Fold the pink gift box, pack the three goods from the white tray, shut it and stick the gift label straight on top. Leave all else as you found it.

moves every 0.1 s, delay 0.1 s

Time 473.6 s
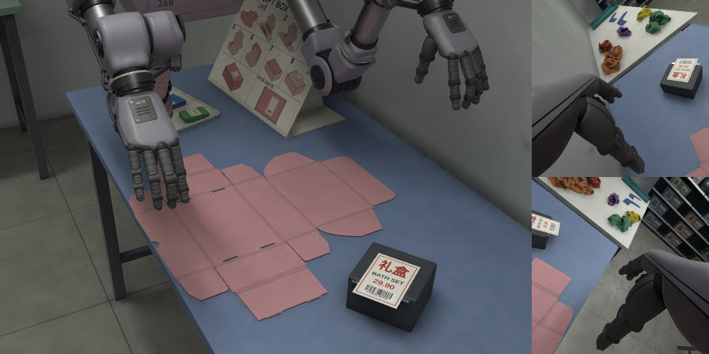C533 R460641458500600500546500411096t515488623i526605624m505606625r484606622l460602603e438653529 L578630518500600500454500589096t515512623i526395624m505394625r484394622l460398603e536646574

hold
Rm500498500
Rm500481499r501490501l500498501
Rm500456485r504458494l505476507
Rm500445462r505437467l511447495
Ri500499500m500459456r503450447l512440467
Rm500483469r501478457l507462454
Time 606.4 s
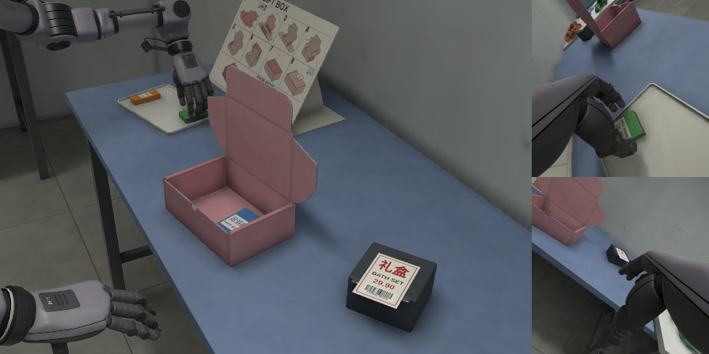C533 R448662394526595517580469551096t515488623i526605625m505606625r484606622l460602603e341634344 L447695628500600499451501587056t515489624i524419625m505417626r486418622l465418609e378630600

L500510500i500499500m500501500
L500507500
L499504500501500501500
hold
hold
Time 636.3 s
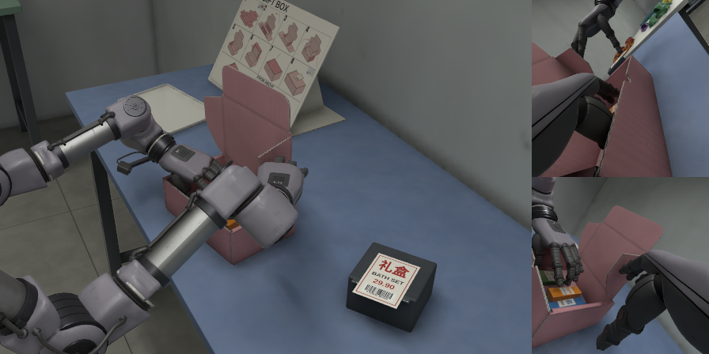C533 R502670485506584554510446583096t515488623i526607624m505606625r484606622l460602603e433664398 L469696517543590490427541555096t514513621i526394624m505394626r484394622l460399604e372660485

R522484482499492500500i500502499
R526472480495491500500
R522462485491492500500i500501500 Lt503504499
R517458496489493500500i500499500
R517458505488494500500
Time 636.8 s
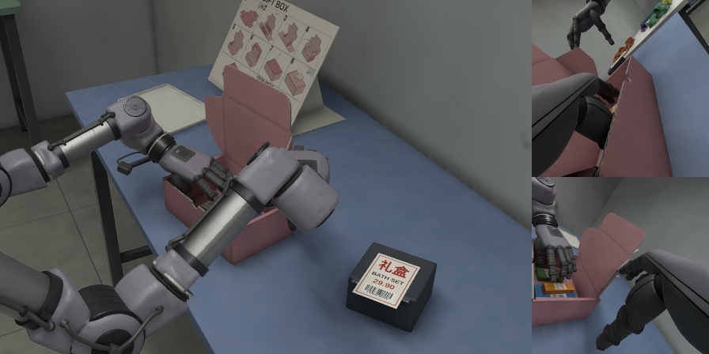C533 R512659478500587548500452587096t515488623i526607624m505606625r484606622l460602603e448655395 L469696517543590490427541555096t514513621i526394624m505394626r484394622l460399604e372660485

R519463517489494500500i500498501
R521469528490494500500 Lt503504499
R520474535492495499500
R516479538494496499500
R500487537495497499500
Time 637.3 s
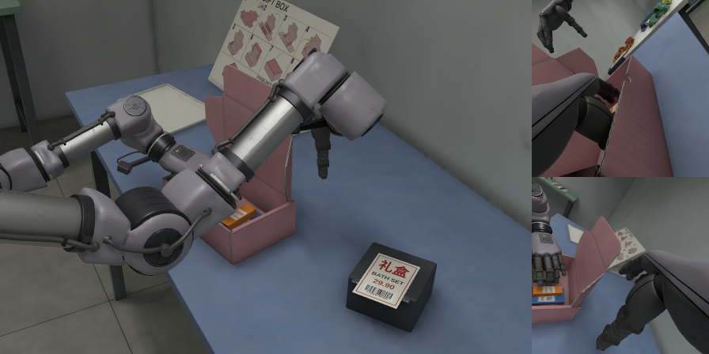C533 R522640488496595531490469594096t515488623i526606624m505606625r484606622l460602603e462628415 L469696517543590490427541555096t515513622i526394624m505394626r484394622l460399604e372660485

R483494535496499499500
R473500534498500499500
R472501533498500499500
R481501521
R492500508
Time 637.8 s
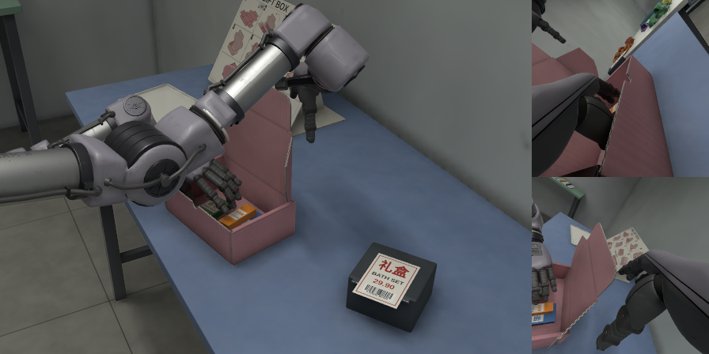C533 R515636507496597524486476596096t515488623i526605624m505606625r484606622l460602603e458615430 L469695517543590490427541555096t515513622i526394624m505394626r484394622l460399604e372660485

R498501500
hold
hold
R491501495
R482500488501499500500
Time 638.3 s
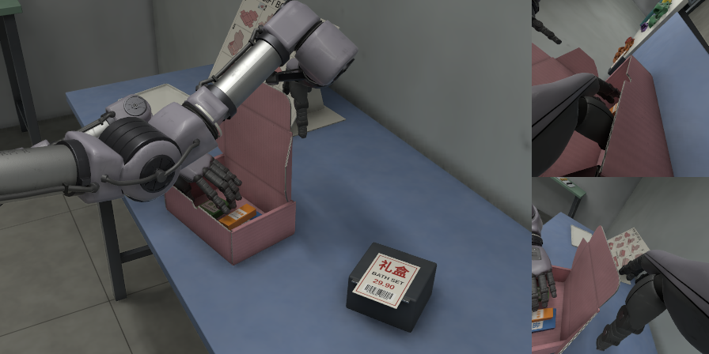C533 R513636509497597524486476596096t515488623i526605624m505606625r484606622l460602603e457615431 L469695517543590490427541555096t515513622i526394624m505394626r484394622l460399604e372660485

R476501485
R476501484 Lt502503499
R475501484500499501500
R475501484501498501500
R475504483502498501500
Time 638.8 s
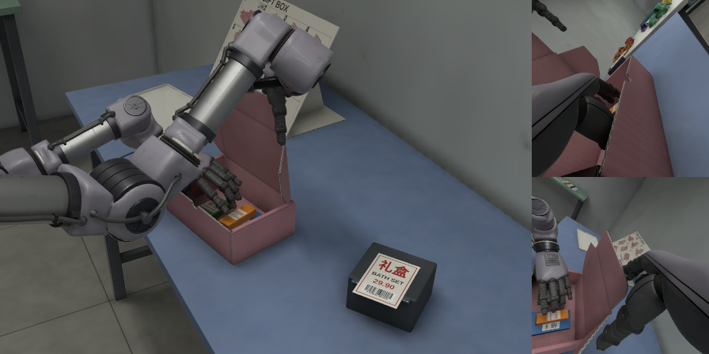C533 R502636502497597525485475596096t515488623i526605624m505606625r484606622l460602603e450631428 L469695517543590490427541555096t515513622i526394624m505394626r484394622l460399604e372660485

R475509482503499501500
R475513481503500501500
R474515480504500502500
R476519482505499502500
R479523484505499501500
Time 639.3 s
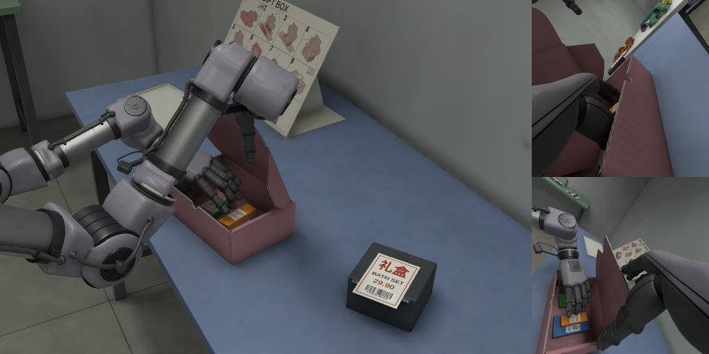C533 R489640492496595531485469594096t515488623i526606624m505606625r484606622l460602603e441647421 L469695517543590490427541555096t516513622i526394624m505394626r484394622l460399604e372660485

R482528487506499502500
R486534491507499502500
R492537495507499502500i500497501 Lt501503499
R498537500506499501500
R505537505505499501500i500496501 Lt501503499
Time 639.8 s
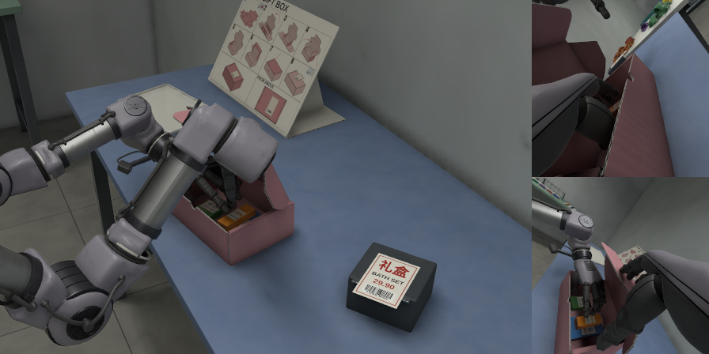C533 R482653487493590544486456589096t515488623i526608624m505608625r484606622l460602603e431661408 L470696517542590490427540555096t516513621i526394624m505394626r484394622l460399604e372660485

R510534509503499501500i500499500
R511513505i500501500r501491503
R510484495496500501500r501489504
R513467485495500500500r501491502
R515468478r501493502
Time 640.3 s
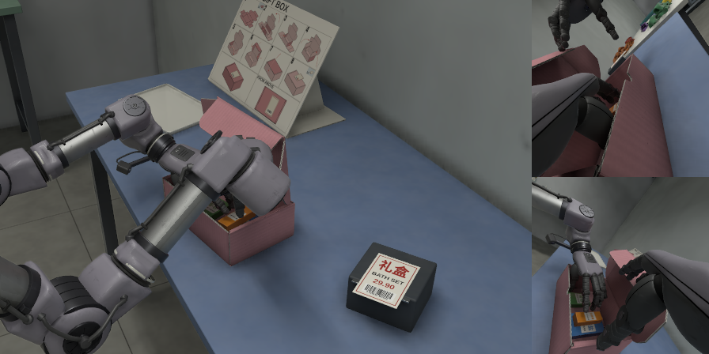C533 R486660488492587549485450585096t515488623i526606624m505606625r484608621l460603603e434662404 L469696517543590490427541555096t515512622i526394624m505394626r484394622l460399604e372660485

R519477470498498500500
R523484462499497500500r500499500
R518492471r500503499
R507498488500499501500r500504499
hold
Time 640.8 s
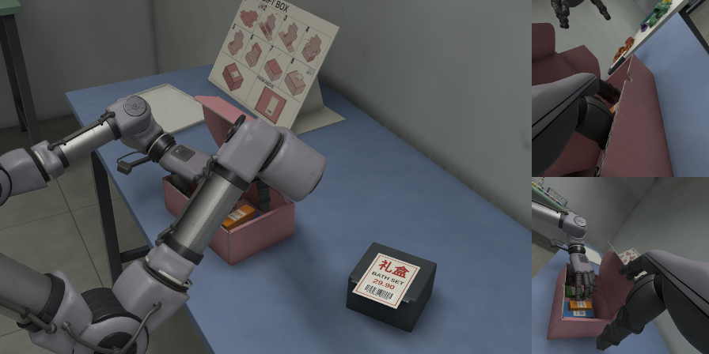C533 R497648473492588546482453587096t515488623i526605624m505606625r484603622l460602603e449656391 L470696517543590490427541555096t515514621i526394624m505394626r484394622l460399604e372660485

R498501501r500502500
hold
hold
R492512501500499498500 L496492499
R486522503500498496500 L495475499
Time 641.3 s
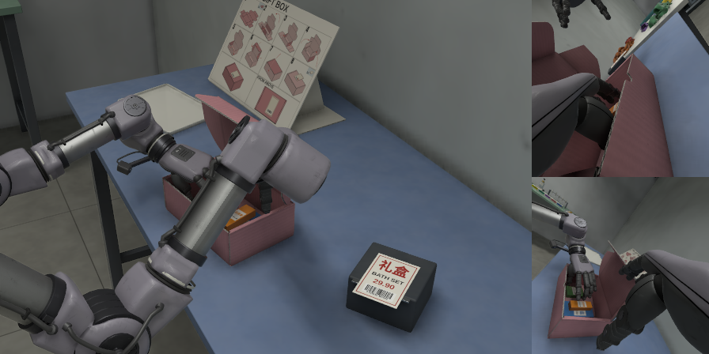C533 R497648473491588546482453586096t515488623i526605624m505606625r484606622l460602603e449656391 L469696517543590490427541555096t515513621i526394624m505394626r484394622l460399604e372660485

R483525505500497495500 L493458499499500498500t500500501
R486522509500497495500 L491453500499499499500t499497502
R487518514500497496500 L486457506498498499500
R486515518500497497500 L479467515498498499500t499498501
R486513523500498497500 L471479528497497500500
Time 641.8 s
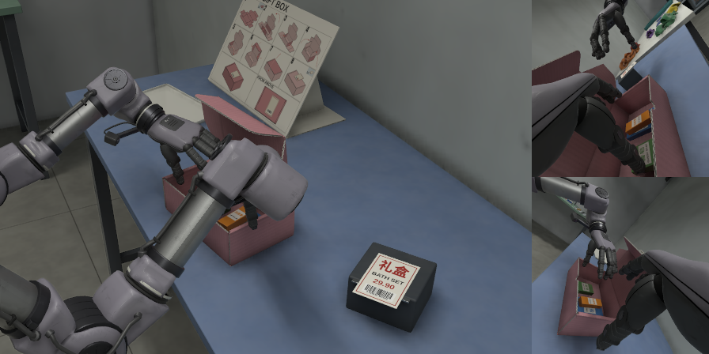C533 R490660477495589546474455585096t515488623i526605624m505606625r484606622l460602603e440662395 L465676517544589489427543553096t516513623i526394624m505394626r484394622l460399604e370661485

R487511525499498497500 L466490537495496500500
R488510525499498498500 L464494541494495499500
R488510524500498498500 L465495541495495499500
R487510524500498498500 L466495541495495499500
R487510525500498498500 L471496541495495499500
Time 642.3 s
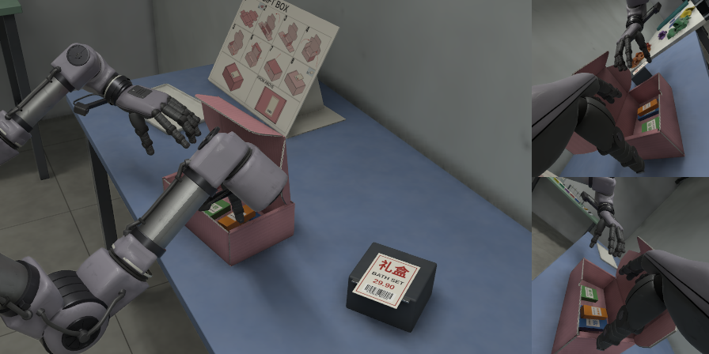C533 R482666489498589545469456584096t515488623i526605624m505606625r484606622l460602603e431662408 L447669536546588486423547544096t515512623i526394624m505394626r484394622l460399604e352662503

R488510525500497497500 L480497545495495499500
R489510523 L491498548495494498500
R494506514500499498500 L503499550495493498500
L509501549496493498500
R500500500500500500500 L508500529498496499500
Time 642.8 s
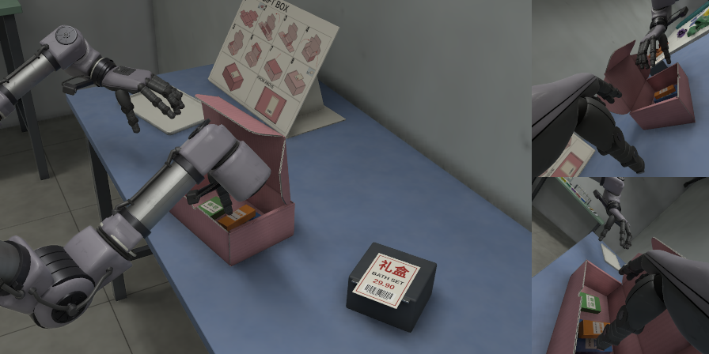C533 R476671501499589545464458583096t515488623i526605624m505606625r484606622l460602603e424659417 L438667561550585483421553531096t515512623i526394624m505394626r484394622l460399604e343652520

hold
hold
L499501499
R502502500 L503501502
R507516504 L520503510
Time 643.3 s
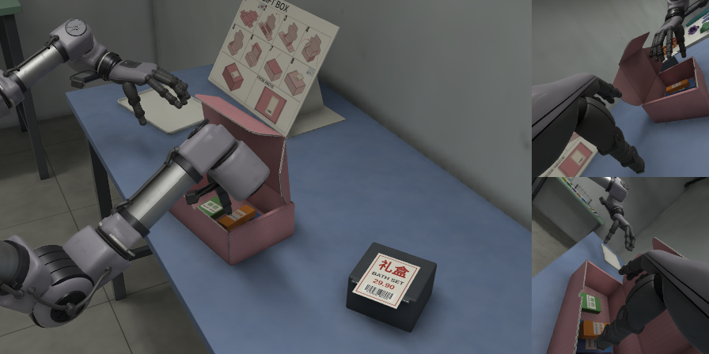C533 R476671501499589545464458583096t515488623i526605624m505606625r484606622l460602603e424659417 L440667568551584483420554527096t515512623i526394624m505394626r484394622l460399604e347648523

R511532506500501500500 L538504514
R510540505 L546503501500501499500
R504539502 L540503484
R498536499 L523504483
R498528498 L508502493
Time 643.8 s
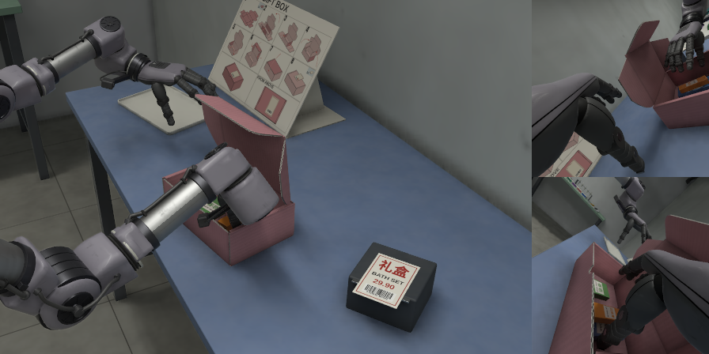C533 R480686503499589545464458583096t515488623i526605624m505606625r484606622l460602603e427659416 L457669569552583482421555528096t515512623i526394624m505394626r484394622l460399604e365638523

R500520501
R501515501
R500510499
R499511498
hold
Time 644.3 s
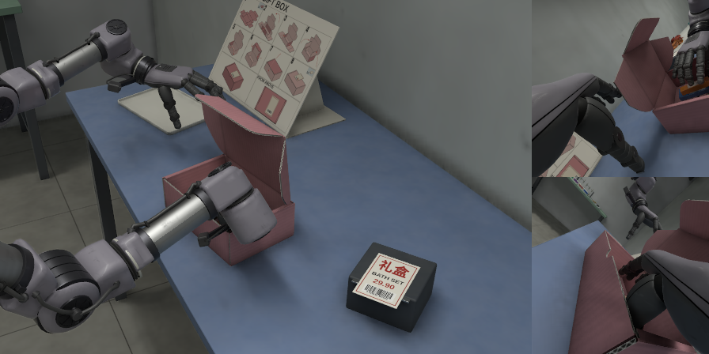C533 R480695503500590544465459584096t517488623i526605624m505606625r484606622l460602603e426660415 L460669568552584482421555527096t515512623i526394624m505394626r484394622l460399604e367638522

Rt498499500
Rt497499499 L498501499
Rt497498499 L493502495500499501500
L486502490
Rt497498499 L483503485500499500500
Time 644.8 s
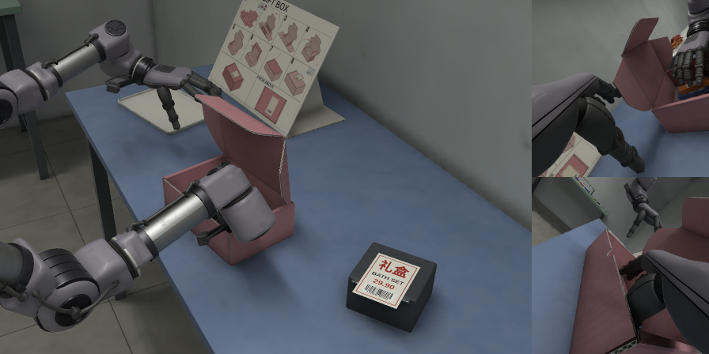C533 R480695503501590543465460585096t516489623i526605624m505606625r484606622l460602603e426660415 L458670567551584483420554527096t515512623i526394624m505394626r484394622l460399604e365640521

L484504482500499499500
Rt497497499 L487505478499498499500
R499508498t497497499 L489506474499497500500
L494505471500495500500
L498504469500493500500
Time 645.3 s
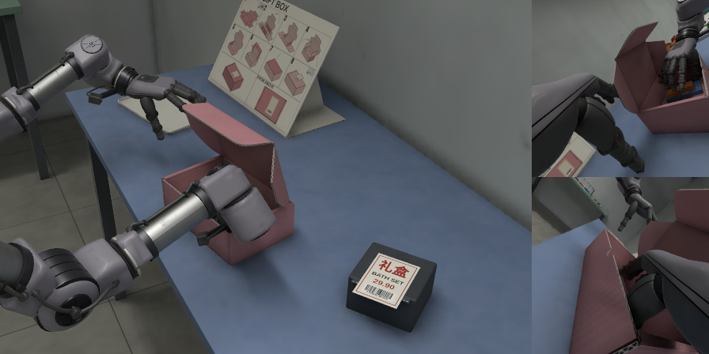C533 R480695503501590543465460585096t513487623i526605624m505606625r484606622l460602603e426660415 L451672557552584485419554524096t515512623i526395625m505394626r484394622l460399604e353654514

L504503469500492500500
Rt501500500 L509501472500491500500
Rt502500500 L512500476500492500500i500497499
Rt503500500 L513500480500494500500
L509500488
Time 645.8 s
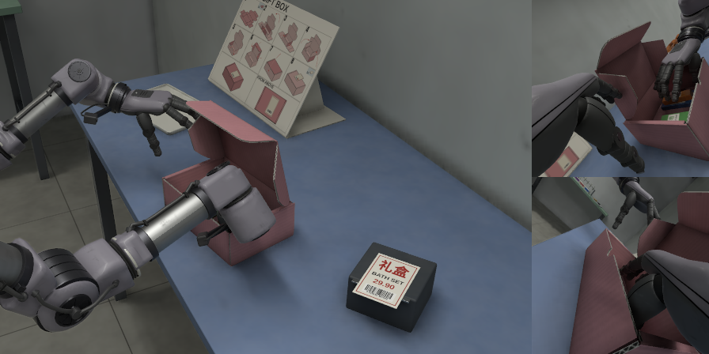C533 R480695503501590543465460584096t513488622i526605624m505606625r484606622l460602603e426660415 L453672544554584493417554511096t515512623i526396625m505394626r484394622l460399604e351665497

Rt503499500 Li500497499
Rt503499499
Rt504498499
R498506498t504497499 L500500500
R499494498t504495499 L494501513500505499500
